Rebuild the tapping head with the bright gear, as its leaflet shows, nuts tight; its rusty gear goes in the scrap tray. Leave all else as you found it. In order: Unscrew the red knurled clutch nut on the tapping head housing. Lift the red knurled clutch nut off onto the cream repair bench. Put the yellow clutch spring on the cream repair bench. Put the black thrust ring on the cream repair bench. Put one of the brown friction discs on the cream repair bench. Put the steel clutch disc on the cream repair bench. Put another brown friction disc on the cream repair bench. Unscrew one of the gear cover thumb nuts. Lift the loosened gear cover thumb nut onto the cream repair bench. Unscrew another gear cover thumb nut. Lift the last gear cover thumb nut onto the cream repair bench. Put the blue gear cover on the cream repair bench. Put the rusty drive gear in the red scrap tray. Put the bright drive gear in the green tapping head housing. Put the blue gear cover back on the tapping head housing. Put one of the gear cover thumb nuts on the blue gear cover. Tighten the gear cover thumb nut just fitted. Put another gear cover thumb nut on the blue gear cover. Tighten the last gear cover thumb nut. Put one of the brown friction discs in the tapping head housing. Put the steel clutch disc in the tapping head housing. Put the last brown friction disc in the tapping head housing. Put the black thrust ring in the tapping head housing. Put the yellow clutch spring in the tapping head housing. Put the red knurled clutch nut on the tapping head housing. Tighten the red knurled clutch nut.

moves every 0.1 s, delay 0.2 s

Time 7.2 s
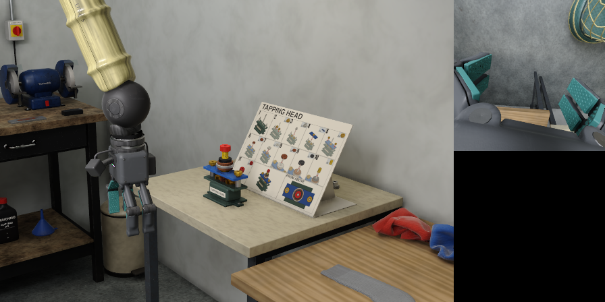C517 R454621527499600500456500590112e400457547

hold
R500497501
R500489501e499490500
R499481500e500482500
R499478500e501479500
R499482501e502481500
R500488501e502487499
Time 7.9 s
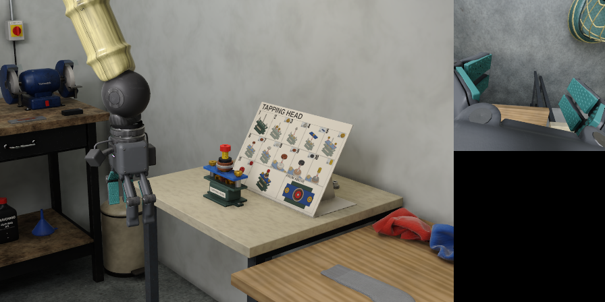C517 R454615527500600500456500590112e400452547

hold
hold
hold
hold
hold
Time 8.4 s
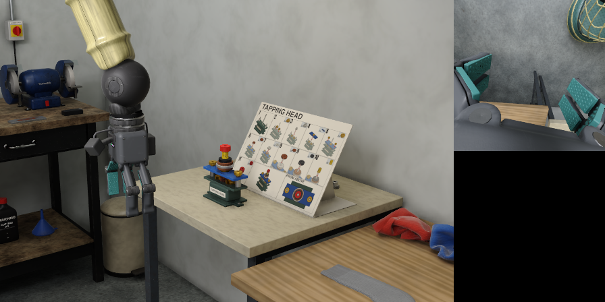C517 R454611527499600500456500590112e401447547

hold
R500499502
R501499506500501500500
R501500512e501499504
R502500517499502500500e501499505
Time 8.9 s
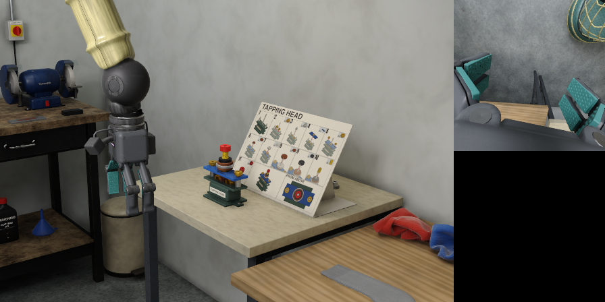C517 R454611527499600500456500590112e400447547

R503500521e502499508
R503500526500502501500e502499510
R502500531500503501500e502499510
R502501535500504500500e502499511
R501501538499504500500e502499513
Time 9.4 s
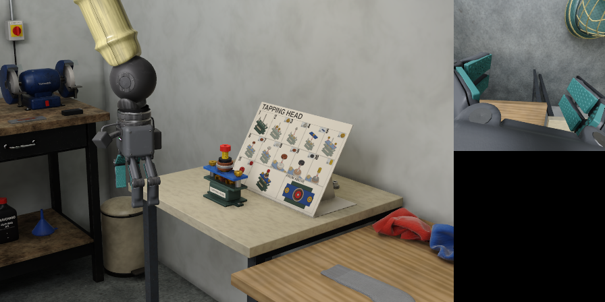C517 R456611539499600499460500592112e402447551

R500501541499504500500e503500514
R499501545500505500500e503500515
R497501547500505500500e503500516
R495502549500505500500e502500516
R493502550500505500500e503501516
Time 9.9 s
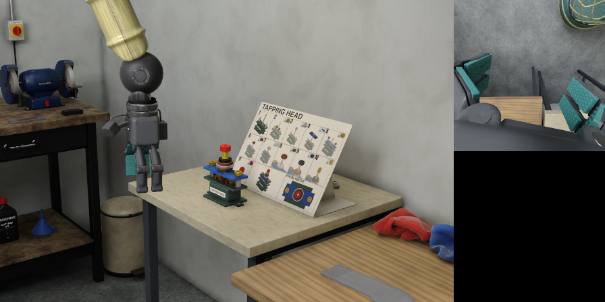C517 R456612562498600497468502595112e403446560

R491502551500505500500e502501516
R489502551500505499500e502501516
R487503550500504499500e502501516
R484503550501504500500e503502516
R483503548501505500500e502502515
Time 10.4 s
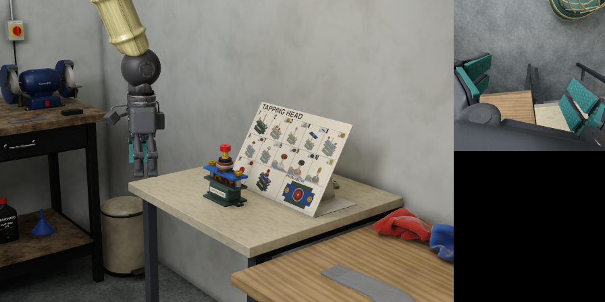C517 R451614589499600496477504597112e405446572

R482502546501505499500e502502514
R480502544502504499500e502502513
R479503541502504500500e502502513
R480503538502504500500e502503511
R481502534502503500500e501502509
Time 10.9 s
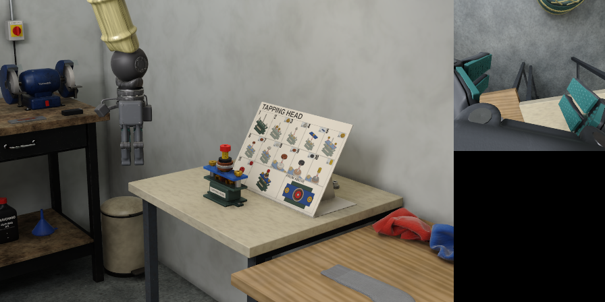C517 R441615615500600497486503599112e405447583

R481501530502503500500e501502509
R482501526501503500500e502502508
R484501522501502500500e502502506
R487501518502502500500e502502504
R490501513e501502503
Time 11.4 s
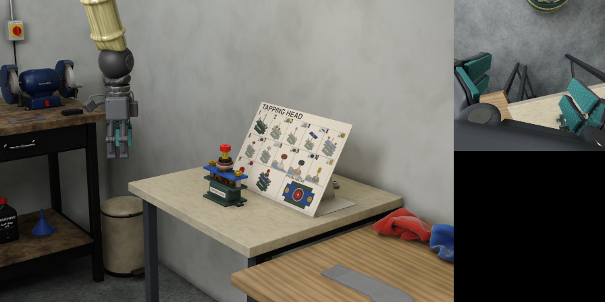C517 R431616632500600498492502600112e405448591

R493500509501501500500e501501502
R495500506
hold
hold
hold
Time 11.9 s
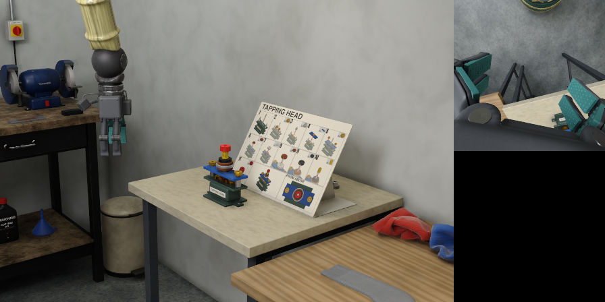C517 R427617638500600500494500600112e405449593

B503500497
B511500489
B523500476
B535499463
R503502499 B545498452
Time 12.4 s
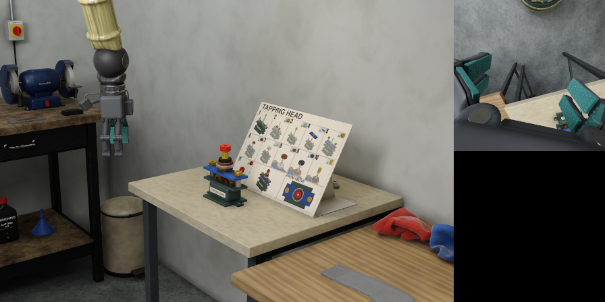C517 R429616636501600500496500600112e407449593

R502501498 B552497447
B555497445
B555497446
B551498449
B544498456
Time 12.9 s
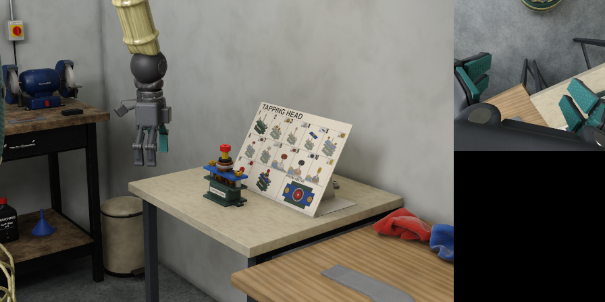C517 R456617616500600500516500599112e424449579

B534499465
B522499478
R497498502 B510500491
B505500505
B508500517
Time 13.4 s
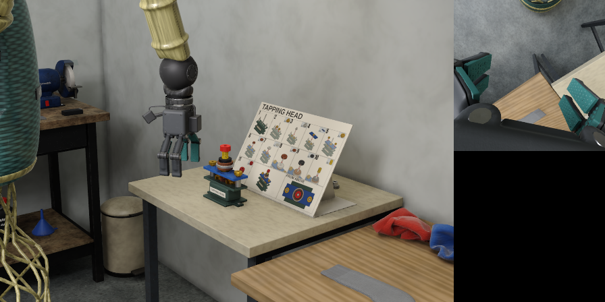C517 R473617600500600500529500596112e437449566

B514500529
R504502502 B519500541
R504502502500500501500 B524501552
R500500502 B529501561
B532502567
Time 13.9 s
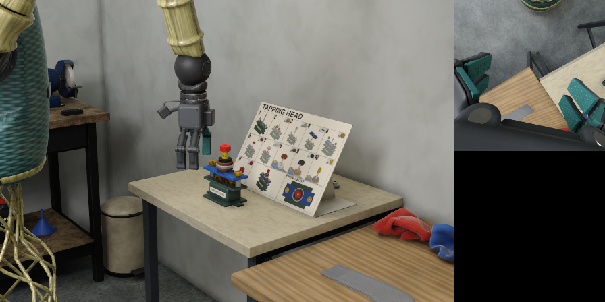C517 R482617617500600500519500598112e448449577

R500500502 B535502573
B536502574
B537503576
B537503576
B535502570
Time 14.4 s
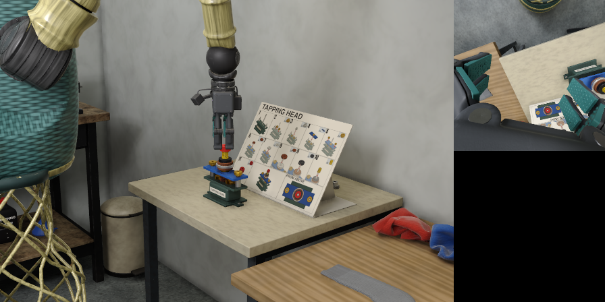C517 R498617662500600500492500600112e476449612

B532502565
B529502560
B525501550
B520501538
R499499498 B514501529
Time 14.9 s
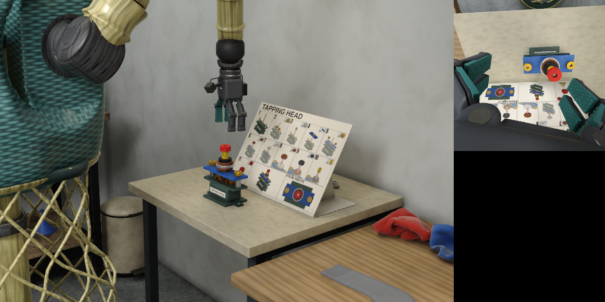C517 R502617707500600500467500594112e493449654

B508501517
R500499497
hold
hold
hold
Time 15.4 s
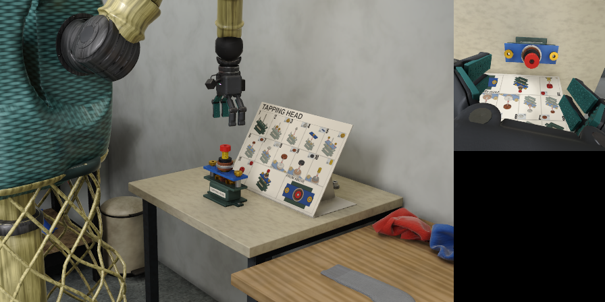C517 R501617720500600500460500592112e497449670

hold
hold
hold
B500500500
Re507502495
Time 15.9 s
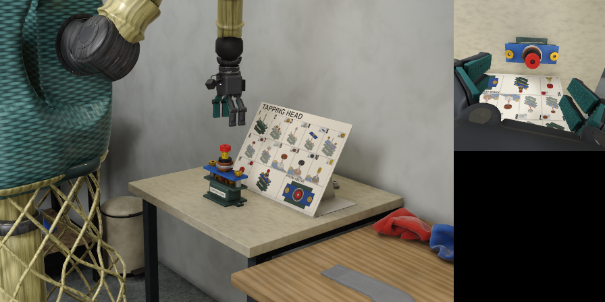C517 R501617719500600500460500592112e497449670

Re515506488
Re520508483
Re523510481
Re525512480
Re525514480
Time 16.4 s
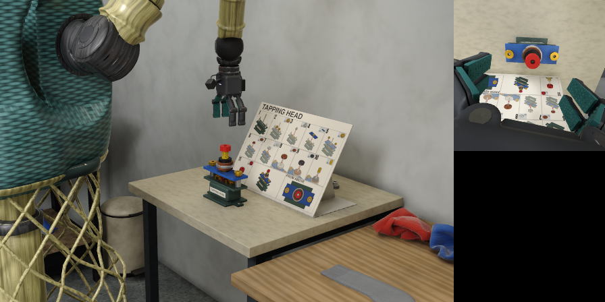C517 R501617719500600500460500592112e502451665

Re526516478
R499500500e527518477
Re528520477
Re529523476
Re528525476
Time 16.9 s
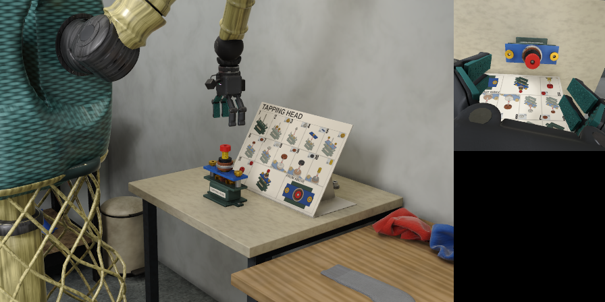C517 R501617719500600500460500592112e517459654

Re528528476
Re527530476
Re526531477
Re525533478
Re523535479
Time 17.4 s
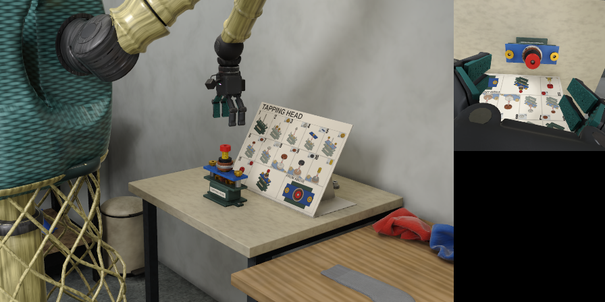C517 R501617719500600500460500592112e532473640

Re521536480
Re520536481
Re518536482
Re516537484
R499501500e515537485
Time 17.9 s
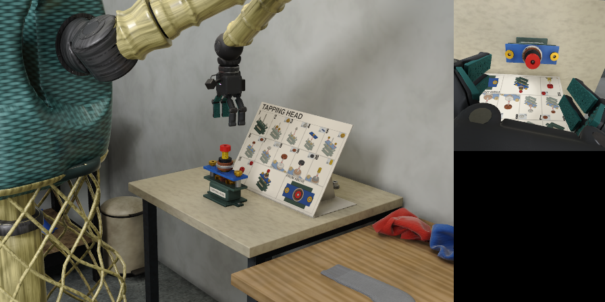C517 R501617719500600500460500592112e544492629

Re513536487
Re511534488
Re508526491
hold
hold
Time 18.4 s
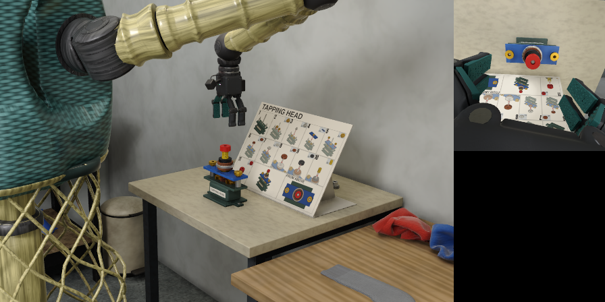C517 R501617719500600500460500592112e552512621

hold
hold
hold
R499506500500519500460
R497514501500539500460e501504508
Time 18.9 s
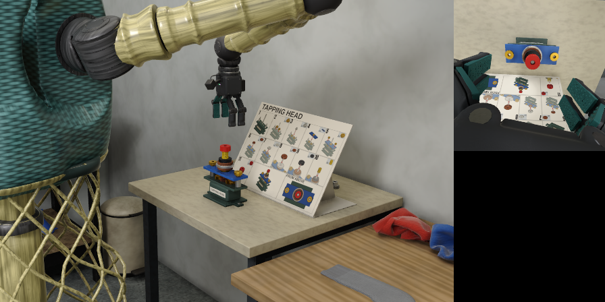C517 R501617719500600500460500592112e553514620

R495524502500545500460e503512512
R493532501500542500460e504516515
R495530501500526500470
R498523500
R499515500
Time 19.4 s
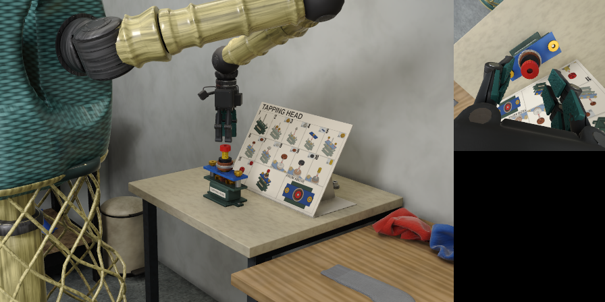C517 R499629719500600500525500597055e554518625

R499510500
R499505500
hold
hold
hold
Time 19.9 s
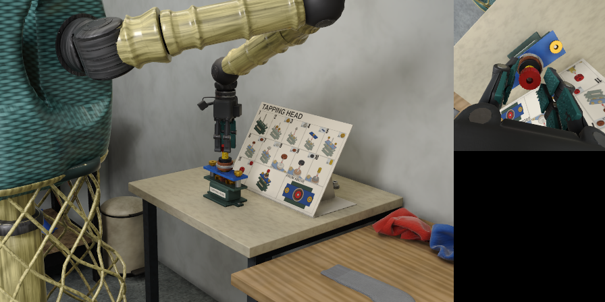C517 R498635720500600500528500596043e555522629

hold
R500500501
R500500502500500500460
R500500501500500500460
R499499500500500500460
hold
R500499501500497500500
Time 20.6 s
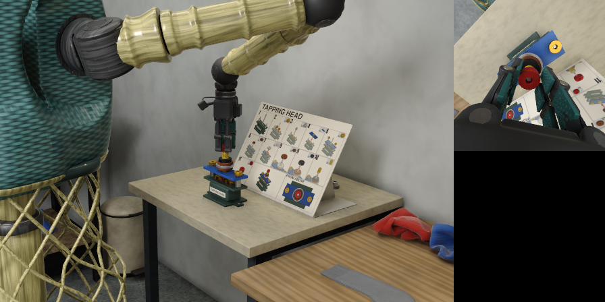C517 R498635720500600500528500596031e555522629

R500499501500479500500e501501498
R500499501500460500500
R500499501500452500500e499496502
R500499501500451500500
R500499501500450500500e499497501
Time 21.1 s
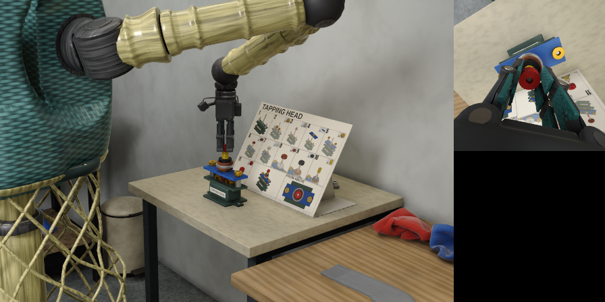C517 R498635720500600500497500600030e555522629

R500499501500450500500
R500499500500451500500e499497501
R500499500500451500500
R500499501500451500500e499497502
R500499501500451500500
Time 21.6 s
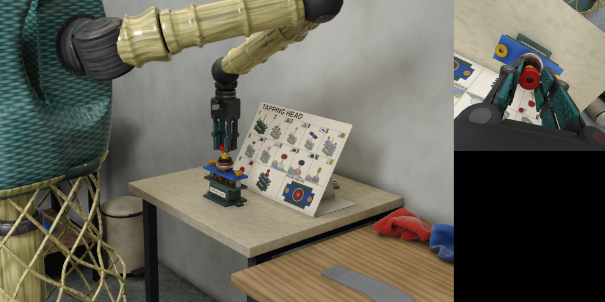C517 R498635720500600500418500557030e554520630

R500499501500450500500e499497502
R500499501500450500500
R500499500500451500500e498497503
R500499500500451500500e499498501
R500499501500451500500e499498501
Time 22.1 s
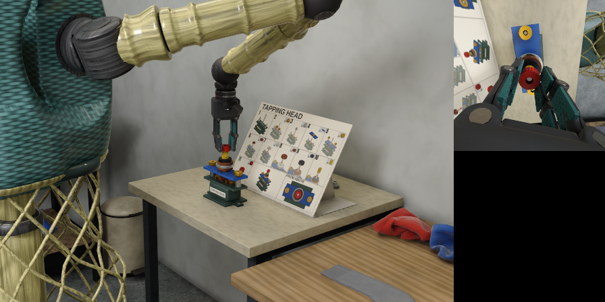C517 R498635720500600500406500466030e554517631

R500499501499451500500
R500499501500451500500e498496503
R500499501500451500500e499498501
R500499500500450499500e499498502
R500499501500450499500
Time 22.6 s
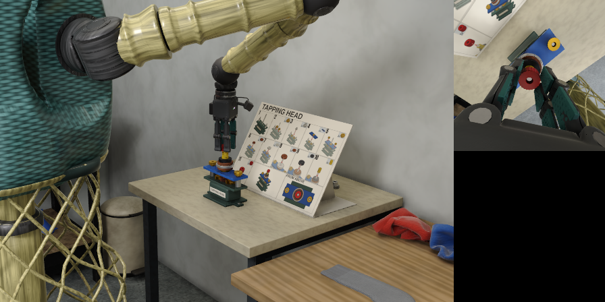C517 R498635720500600500472500404030e553516632

R500499501499451500500e499496503
R500499501499451499500
R500499501500451499500e499497502
R500499501500451499500
R500499501500451499500e499497502
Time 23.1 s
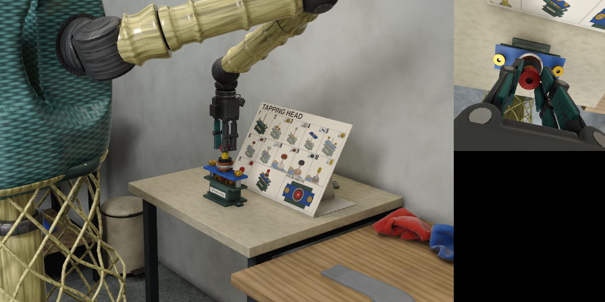C517 R498635720500600500561500421030e553514633

R500499501500450499500
R500499501500450499500e499497502
R500499501500451499500
R500499501500461499500e499497502
R500499501500480499500
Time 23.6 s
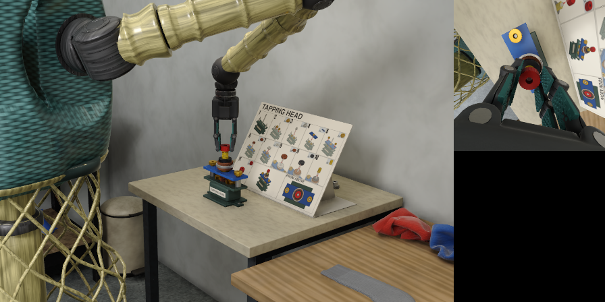C517 R498635720500600500600500504030e552512633

hold
hold
R500499501500500500513
hold
hold
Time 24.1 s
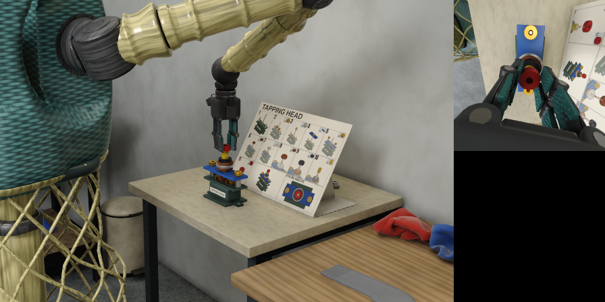C517 R498635720500600500592500539030e552512634

hold
R499500499500503499500
R499500500500520499500e501502500
R500500500500540500500
R500500500501549500500e501503497
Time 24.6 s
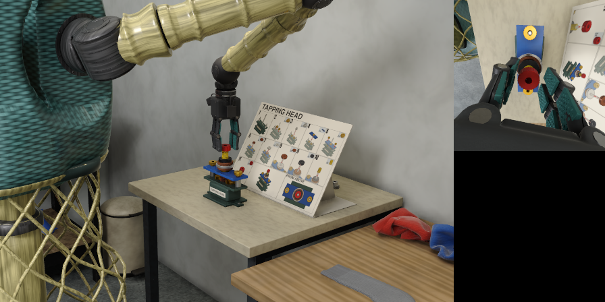C517 R498635720500600500593500538043e552511634

R499500500501551500500
R499500500500551500500e501504499
R500500501500551500500
R500500501500551500500e501504499
R499499500500552500500
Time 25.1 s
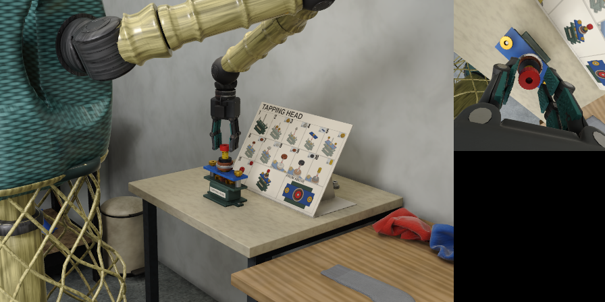C517 R498635720500600500588500453043e552513633

R499500499500551500500e502504497
R500500500500551500500
R500500500500551500500e501504498
R499500501500551500500e502505497
R499500500500551500500
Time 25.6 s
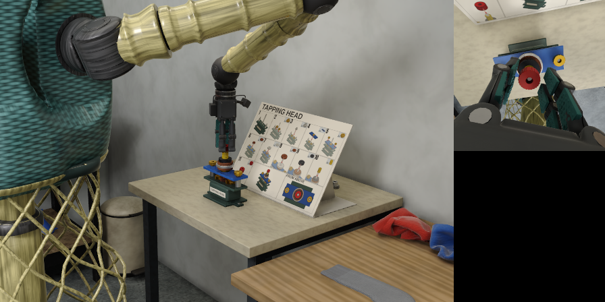C517 R499635720500600500509500400043e553514632

R500499500500551500500e501503498
R499499500500551500500e501505498
R499500500500551500500e501505498
R500500500500551500500
R500500500500551500500e501504498
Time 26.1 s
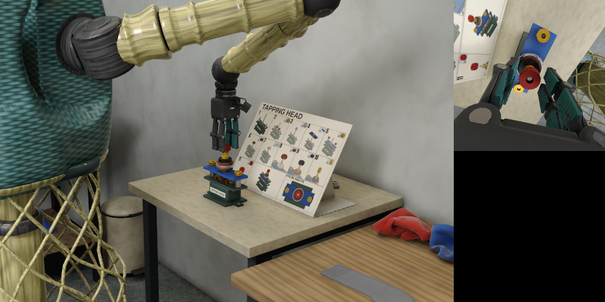C517 R498635720500600500423500437043e553517631

R499500500500551499500e502505498
R499500500500551500500
R500500501500551500500e501504498
R500500501500552500500
R499500500500551500500e501504498
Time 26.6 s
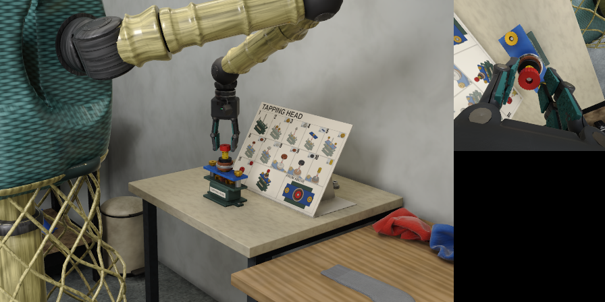C517 R498635720500600500404500529043e554518630

R499499500500551500500
R500500500500551500500e501505498
R500500500500551500500
R500500500500551500500e501505498
R500499500500537500500
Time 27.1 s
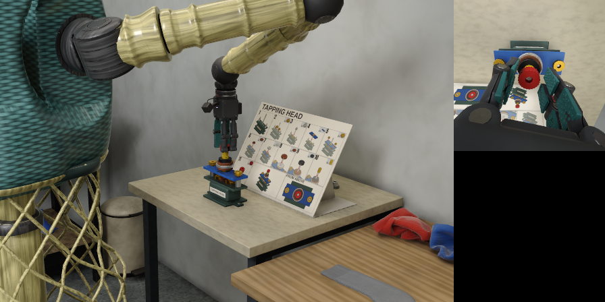C517 R498635720500600500471500596043e554520629

R499500500500517500500
hold
R499500501500500500460
R500499501500499500460
R500499500500499500460
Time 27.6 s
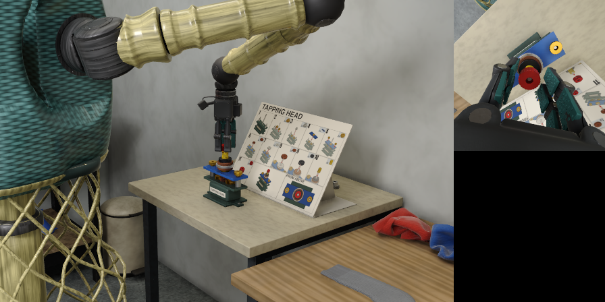C517 R498635720500600500525500597043e555522629

hold
hold
R500499500501487499500e500501498
R500499500501465499500
R500499501500452500500e500497500
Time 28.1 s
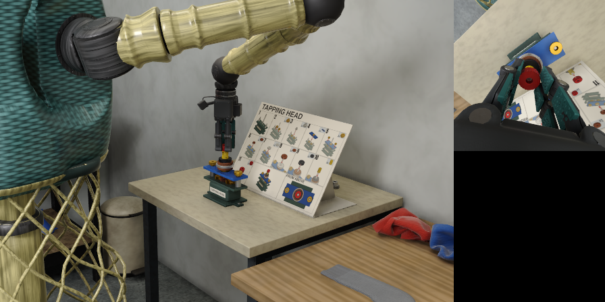C517 R498635720499600500524501597030e555521629

R500499501500449500500
R500499501500449500500e500496500
R500499501500449500500
R500499501500449500500e499496502
R500499501500449500500
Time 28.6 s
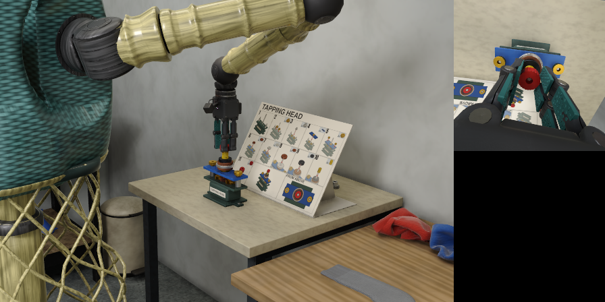C517 R498635720500600500445500583030e554520630

R500499501500448500500e499497501
R500499501500448500500
R500499501500449500500e499497501
R500499501500449500500
R500499501500449500500e499497502
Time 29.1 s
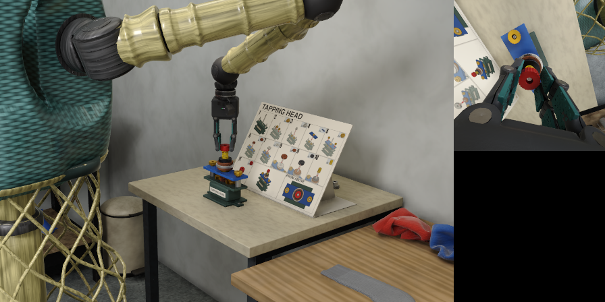C517 R498635720500600500400500500030e554518631

R500499501500449500500e500498500
R500499501500449500500e499497501
R500499501499449500500e499496503
R499499501499448500500
R499499501500448500500e499496502
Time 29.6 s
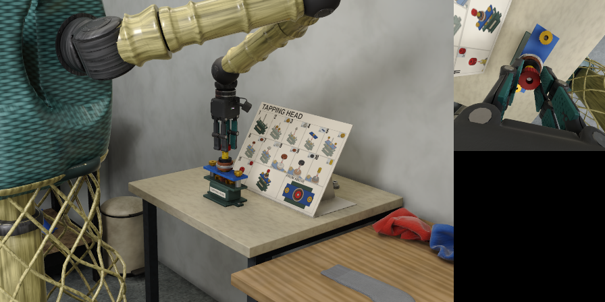C517 R499635720500600500444500417030e553516631

R499499501500449500500e499498501
R500499501499449500500e499498502
R500499501499449500500
R500499501500449500500e499496501
R500499500500448499500e499496501
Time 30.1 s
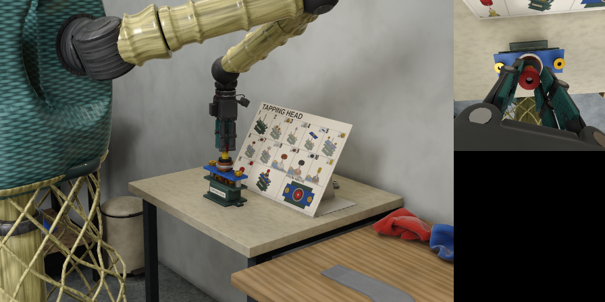C517 R499635720500600500538500408030e553515632

R500499500500448499500e499497502
R500499501500449500500
R500499501499449499500e499497503
R500499501500449499500
R500499500500457500500e499497501
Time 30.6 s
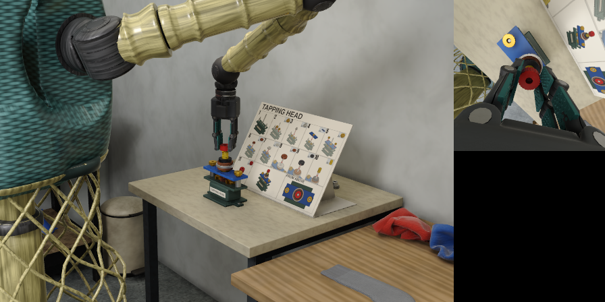C517 R498635720500600500598500481030e552512633

R500499500500477500500
hold
R500499500500499500500
hold
hold
